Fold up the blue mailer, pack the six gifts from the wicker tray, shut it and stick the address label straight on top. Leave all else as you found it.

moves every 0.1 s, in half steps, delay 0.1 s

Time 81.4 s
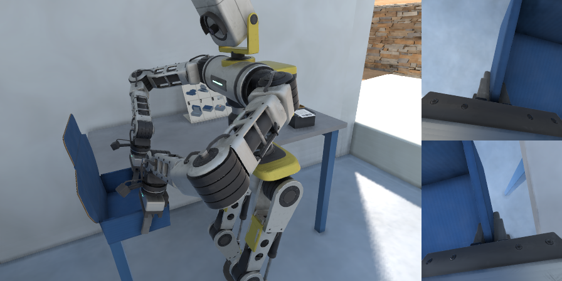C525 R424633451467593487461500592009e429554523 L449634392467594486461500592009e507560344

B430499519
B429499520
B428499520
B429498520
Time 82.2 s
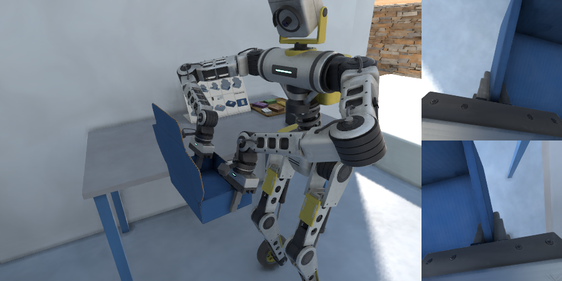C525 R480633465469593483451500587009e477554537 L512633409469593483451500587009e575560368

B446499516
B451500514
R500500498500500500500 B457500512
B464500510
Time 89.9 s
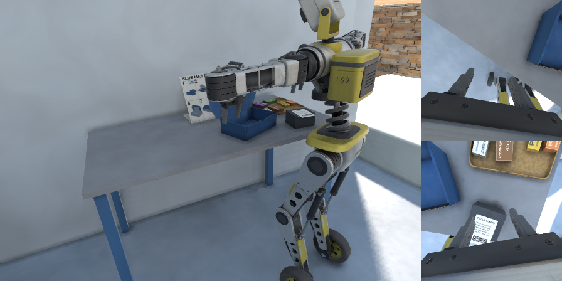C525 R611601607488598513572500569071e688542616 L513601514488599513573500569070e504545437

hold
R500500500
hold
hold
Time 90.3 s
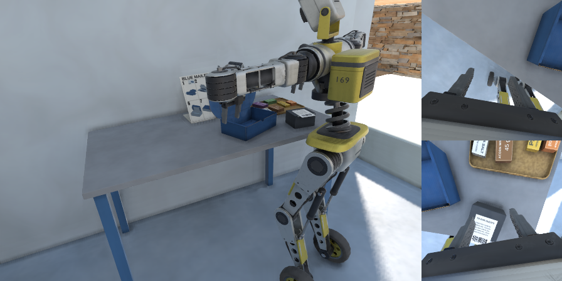C525 R611601607488598513572500569071e688542616 L513601514488599513573500569070e504545437

R481512538500502500508
R459526579
R449532596502502502500e458492522
R450530594 L500500500
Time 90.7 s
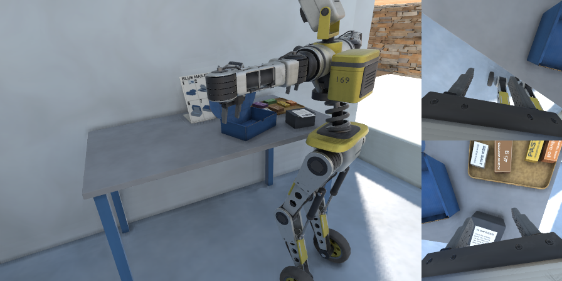C525 R604606620488598513573500568079e682542619 L513601514488599512573500569070e504545437

R452528594502502502500
R450530594502502502500
R450530594502502502500
R450528594502502502500e434502520
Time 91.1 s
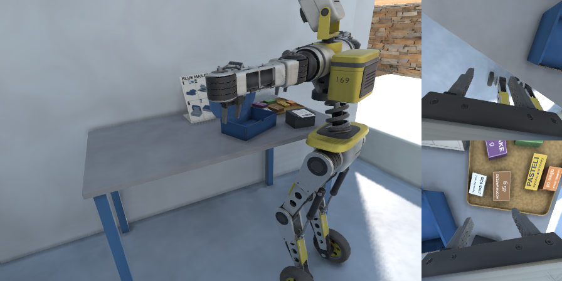C525 R593613643487598514574500567079e671542624 L513601514488598513573500569070e504545437

R450528594504502502500
R449528596504502502500
R452530594502502502500
R450530594502502502500
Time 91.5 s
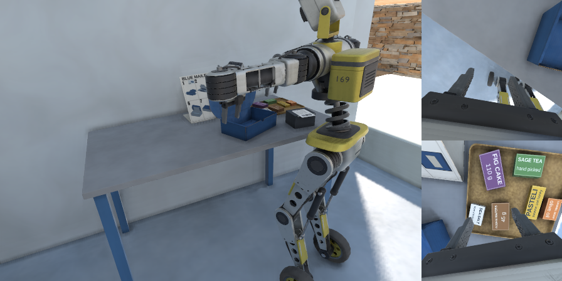C525 R583619661486598515575500566079e655545627 L513601514488599513572500569070e504544437

R452528590504502502500
R452526586504502502500
R469518558
R488508523
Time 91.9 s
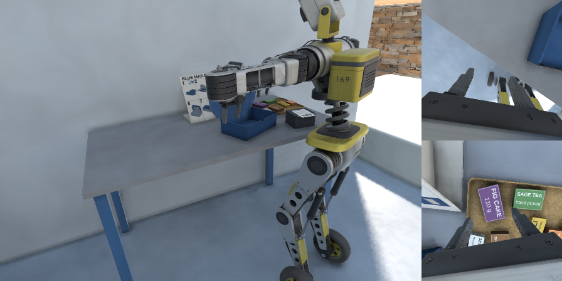C525 R574624678486598516576500565079e638551626 L513601514488599512573500569070e504544437

hold
hold
R496530502500500500495e486510497
R492558503500500500494e473524492
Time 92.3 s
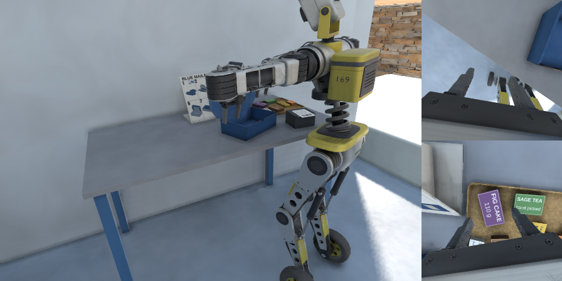C525 R574629678486598517576500565073e636552626 L514601514488599513573500569070e504545437

R492562503
R496552502
R498546500
R500540500
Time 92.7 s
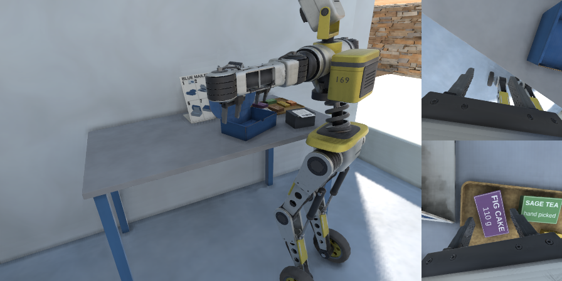C525 R573639679486598517576500565073e631559624 L513601514488598513573500569070e504545437

R500524500
hold
R500498500502500500500
hold
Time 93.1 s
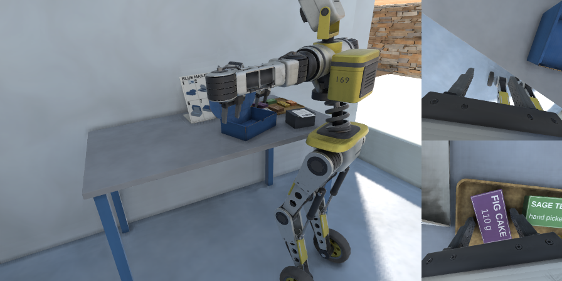C525 R573642679485597517576500565073e630561623 L513601514488599513573500569070e504545437

hold
R500500502500500500468
hold
hold
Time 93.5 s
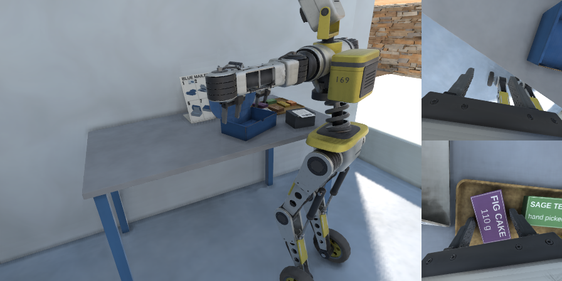C525 R573641679485597517576500565056e630561623 L513601514488599513573500569070e504545437

hold
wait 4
R500464498
R500428496
R505412486496504500500
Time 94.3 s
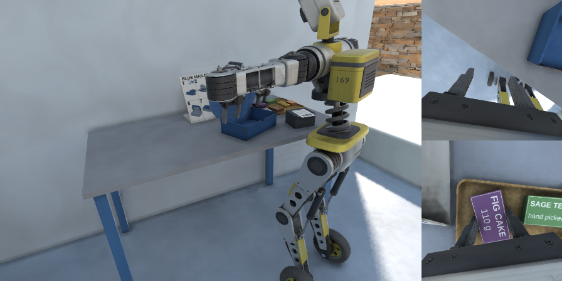C525 R573634679485597518576500565055e633557625 L513601514488599512573500569070e504545437

R511420467488510499500
R520440433480518500500e555456511
R527462400474526500500e564460508
R528476384472526498500
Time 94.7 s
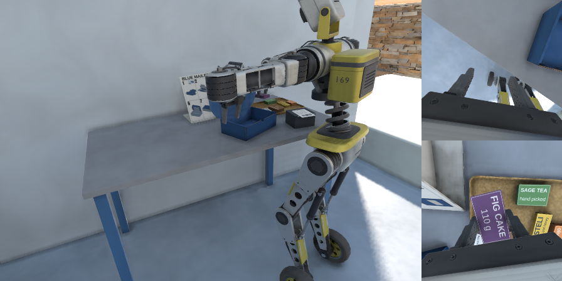C525 R577621665487599507584507555055e645547627 L513601514488599512573500569070e504545437

R522476383476524498500
R516478385484516497500
R508478384490508495500
R494482385499496490500e494478499
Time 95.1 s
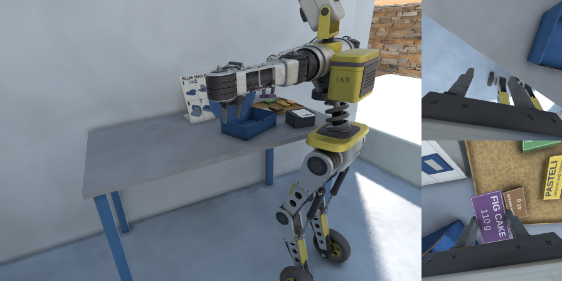C525 R580616640489599497590511543055e654544627 L513601514488599512573500569070e504545437

R479486390505484484500
R463490394509478487500
R453494400511476491500
R440498404514476501500
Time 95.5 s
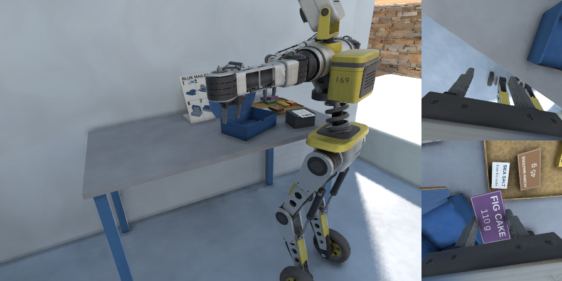C525 R575614620498600501585501553055e643540627 L513601514488599512573500569070e504545437

R427502411515478509500e415490487
R419506419519480518500
R420504431518482522500
R449502457511488515500
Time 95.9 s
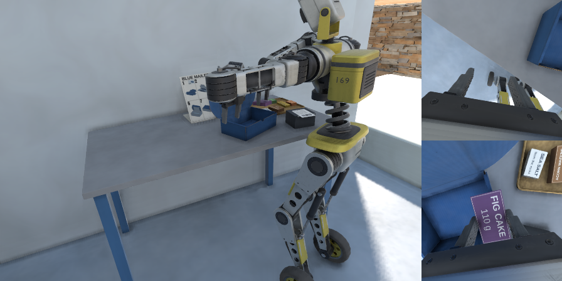C525 R559615602489598514575499566055e625539624 L513601514488599512573500569070e504545437

R483500484
hold
hold
R500544504500502500500
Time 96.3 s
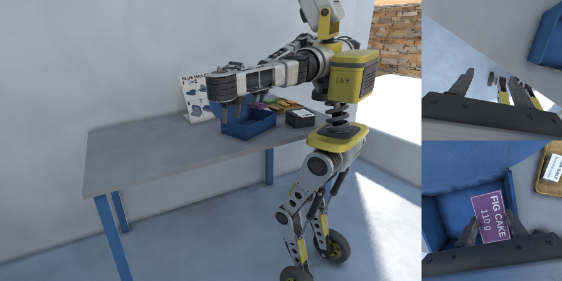C525 R555615598484597516573500569055e623540623 L514601514488599513573500569070e504545437

R500590504e482546496
R500612502e481558492
R500602502e483556490
R502576500
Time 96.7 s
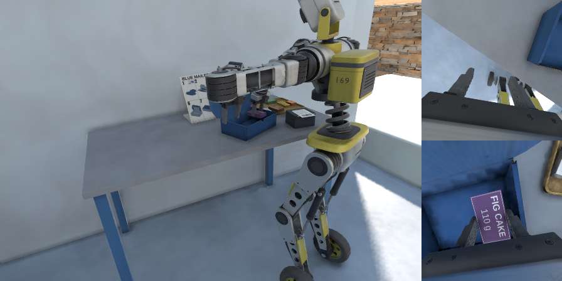C525 R554633599485597516573500568055e619551622 L513601514488598513573500569070e504545437

R502544500
R500518500
R500506500500500500514
R498502498500500500508
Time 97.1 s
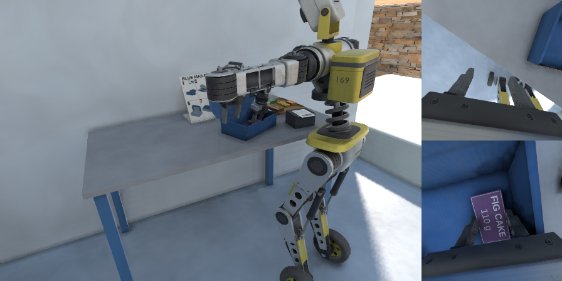C525 R555642599485597517573500568055e619555621 L514601514488598513573500569070e504545437

R496502498
hold
hold
hold
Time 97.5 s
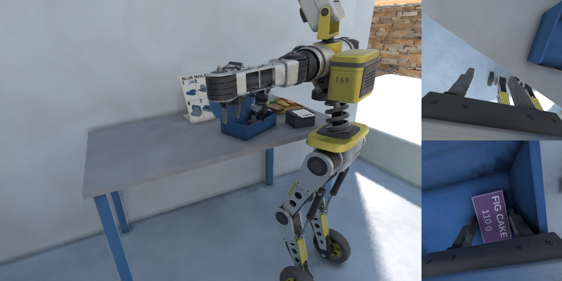C525 R554642598485597517573500568063e618555621 L513601514488599513573500569070e504545437

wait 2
R500458500
R500416500
R500396500e515436511
R504402502500500498528
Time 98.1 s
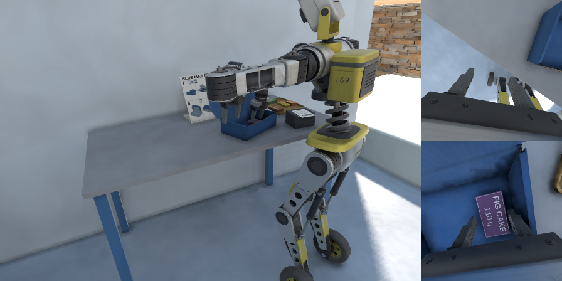C525 R554628598484597517573500568063e621547622 L513601514488599513573500569070e504545437

R513424517498502498500
R527452538498504496519
R543478564497508494500
R555494583497510494500e569490516
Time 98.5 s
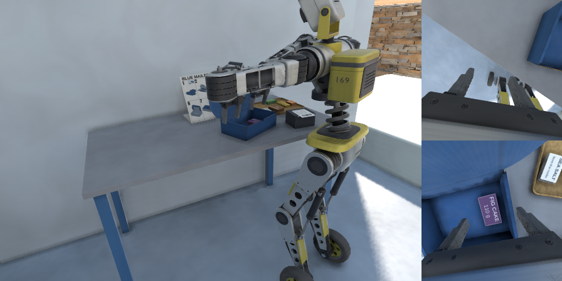C525 R560616606487598516575499566097e630540625 L513601514488599513573500569070e504545437

R562504596496512496500
R560506598498512498500
R560510598498514500500
R556512599498514502500
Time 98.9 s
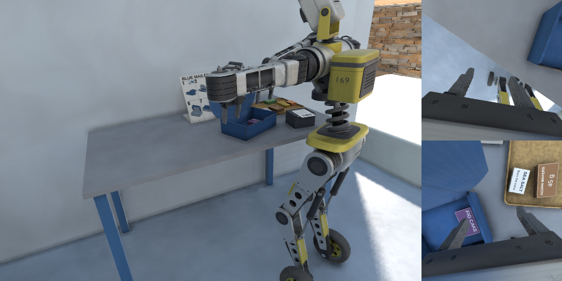C525 R571617624490598515580499560097e646541627 L514601514488599513573500569070e504545437

R549516601498514504500e556506499
R543520600497514506500e542506498
R535516603496516504500
R529514607492516499500
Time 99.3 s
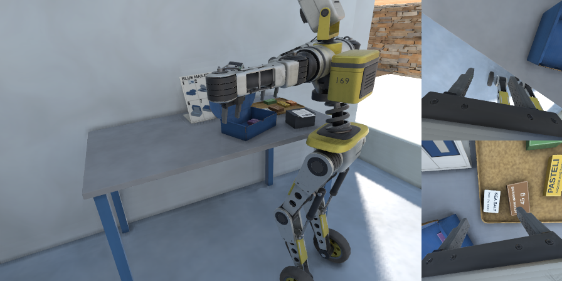C525 R582620646489598513586503551097e655543627 L513601514488599513573500569070e504545437

R525510611498514496500
R524506613506514495500
R526504613512514499500
R524506615518514504500e472510502
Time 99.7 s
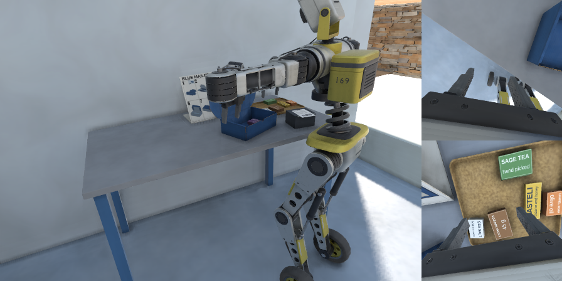C525 R587622670492599514591501541097e650547627 L513601514488598513573500569070e504545437

R524508617524516506500
R521508608526514506500
R512506567518508506500
R502502524
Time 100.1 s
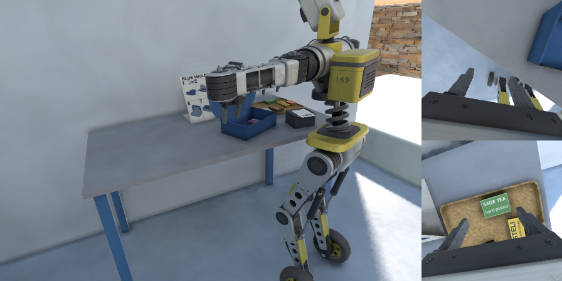C525 R593624693491595530595500531097e645550627 L513601514488598513573500569070e504545437

hold
R498498500
R500504500500500500496
R500530496500492500500
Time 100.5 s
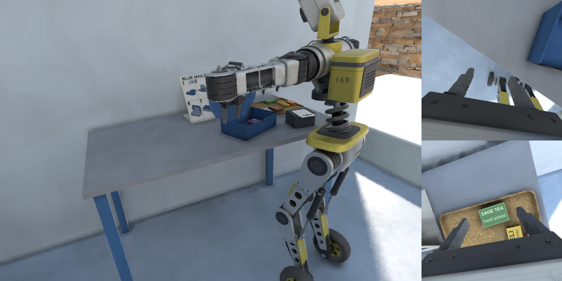C525 R593624695490595531595500531097e645550627 L513601514488599513573500569070e504545437

R499556490500484500500
R499562492500486500500
R498552496
R498544498502498500500
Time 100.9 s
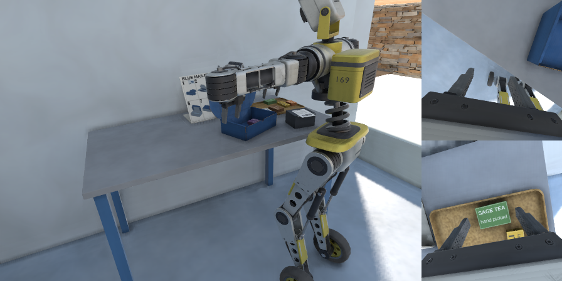C525 R593635693487595530592500539093e644557626 L513601514488599513573500569070e504545437

R498540500502498500503
R502524500
R502508500500500500496
hold
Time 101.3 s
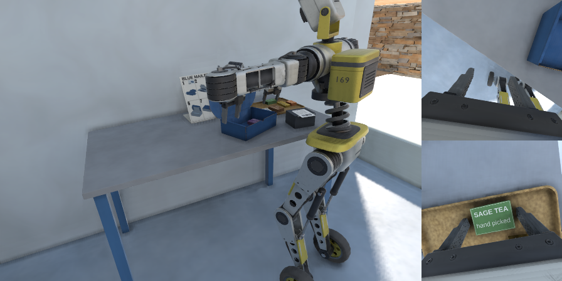C525 R593641693487594530592500540096e642560626 L513601514488599513573500569070e504545437

R498500500500500500465
hold
R500500500
hold
